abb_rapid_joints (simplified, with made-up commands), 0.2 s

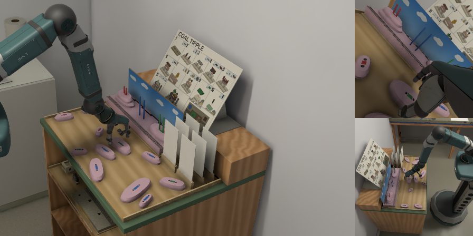R joints -12 55 113 -26 -2, 576 124 49, 3 -1 -100, 97 23 3, 45, tips 15 5 124, 15 87 125, 6 43 74. Torso joints 807. Camera -8 -1338 1161, 42 73 -54, 89 -46 7
MoveAbsJ [-12.0,55.2,112.5,-26.4,-1.9], v10, fine, tool0;
g_MoveTo 44.8;
Set_thumb [14.9,5.4,124.1];
Set_index [15.4,87.3,125.2];
Set_middle [6.4,43.2,74.1];
Set_torso [806.7];

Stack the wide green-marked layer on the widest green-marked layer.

MoveAbsJ [-11.9,58.0,110.9,-27.5,-2.0], v60, fine, tool0;
g_MoveTo 37.0;
Set_thumb [14.8,10.4,124.1];
Set_index [14.4,81.3,125.2];
Set_middle [6.4,43.2,74.3];
